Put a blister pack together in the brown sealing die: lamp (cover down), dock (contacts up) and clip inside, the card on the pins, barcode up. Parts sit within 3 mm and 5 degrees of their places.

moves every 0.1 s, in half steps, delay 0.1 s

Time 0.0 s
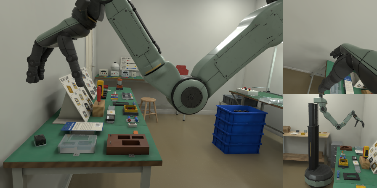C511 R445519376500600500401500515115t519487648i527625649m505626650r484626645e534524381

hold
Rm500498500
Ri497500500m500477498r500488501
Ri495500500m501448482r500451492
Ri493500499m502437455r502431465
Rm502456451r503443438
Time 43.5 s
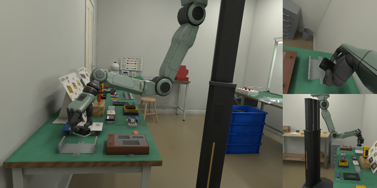C511 R440583448497600497456496410021t522528629i523582631m508554575r486552568e532538509

R607502492501468498500
R607502492501466498500
R604502493499466497500
R603502494501468496500
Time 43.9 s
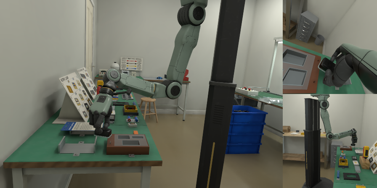C511 R463583447497600497479496402021t522528629i523582631m508554575r486552568e546542512

R601502493501470496500
R588510494499472497500
R571518495499478497500
R547520495499486497500
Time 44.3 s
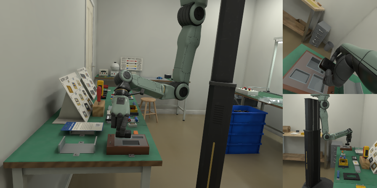C511 R488584446499600497505497400021t522528629i523582631m508554575r486552568e557544516

R526516498499492497500
R510510499
hold
hold
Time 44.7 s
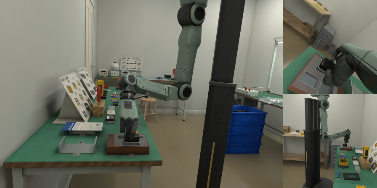C511 R495587445500600497512497401021t522528629i523582631m508554575r486552568e560544518

hold
hold
R499500502502500501500
R499502502503500502500
R497504501504500501500
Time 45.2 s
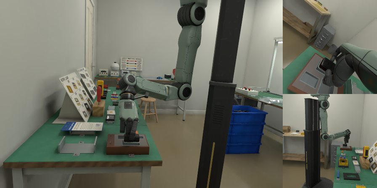C511 R495588445500600497512497401021t522528629i523582631m508554575r486552568e560544518

R497502501
R497500501
hold
hold
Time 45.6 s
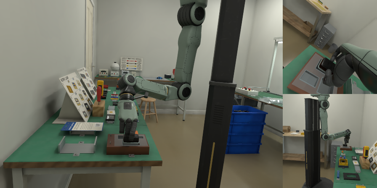C511 R494588445500600499512499401021t522528629i523582631m508554575r486552568e560544517

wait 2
R502506501502502501500
R502514501503502502500
R500520500
R500520500
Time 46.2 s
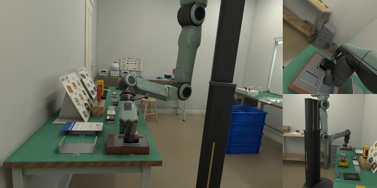C511 R494590446499600500511500401021t522528629i523582631m508554575r486552568e560544518

R500520500
R500518500
R500510500
hold
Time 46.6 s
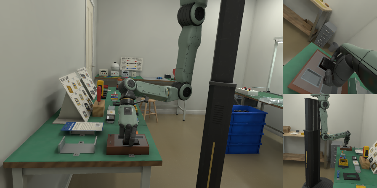C511 R494594445499600500511500401021t523528629i523582630m508554575r486552568e561544518

hold
Rt500505498i501496499
Rt499500500i500499500
Rt500499500i500501500
hold
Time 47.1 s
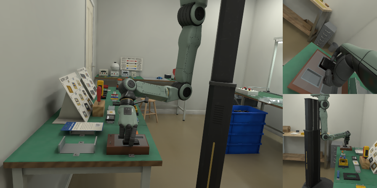C511 R494594445499600500511500401021t523528629i523582630m508554575r486552568e561544518

Rt500499500i500501500
Rt500498500i499502500
Rt500497500i499503501
Rt500497500
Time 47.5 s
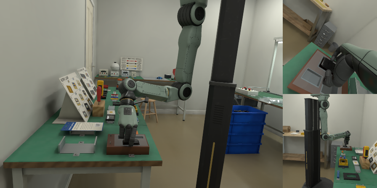C511 R494594445499600500511500401023t523527629i523584630m508554575r486552568e561544518

Ri499503501
hold
Ri499503501
hold
Ri499503501
R500498500
R500486500t500501500i499503502e500482500
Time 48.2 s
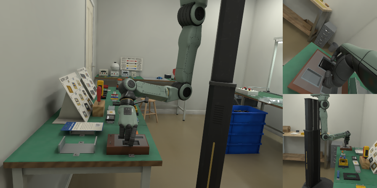C511 R494594445499600500511500401027t522524629i522585630m508554575r486552568e561544518

R500468500e500464500
R500454500t500502500i500499500m500499506r500498505e500456500
R502450501m500499507r500499506e500458500
R500454500i500499499m500500507r500499506e500460500
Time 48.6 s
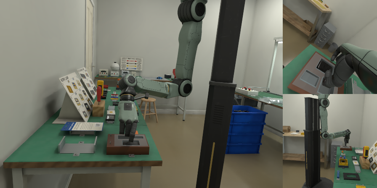C511 R494588445499600500511501401027t522525629i522588631m508554577r486551569e561538518

R500464500m500500507r500499506e500460500
R500478500m500500506r500498505e500466500
Rm500499505r500498504
hold
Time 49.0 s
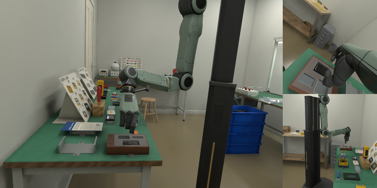C511 R494580445499600501511501401025t522526629i522587630m508553587r486549577e561529518

hold
hold
hold
R499502512
R499504526500498500500
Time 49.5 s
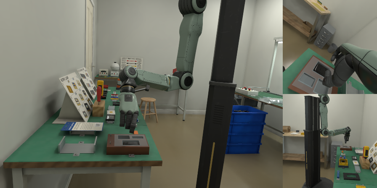C511 R494580446499600500511501401024t522526629i522587630m508552589r486548579e561529518

R498506549498496499500
R497506573498496499500
R494508588498494499500
R494510595500494500500
